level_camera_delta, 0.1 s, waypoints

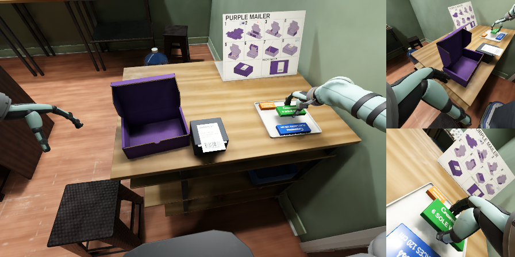R 410 510 506, 0 100 0, -12 0 99, 45, tips 12 10 104, 18 67 105, 3 68 106. L -321 362 260, 46 82 -35, -24 -26 -93, 81, tips 13 10 103, 18 -89 104, 3 -90 106. Base. Head -10 46. Camera 1387, 1 79 62, 100 -2 0

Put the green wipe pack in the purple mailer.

R477494503500500502485t501511499i500493499m500496499 L500500500t500500500i500500500m500500500 B500500500 E499499
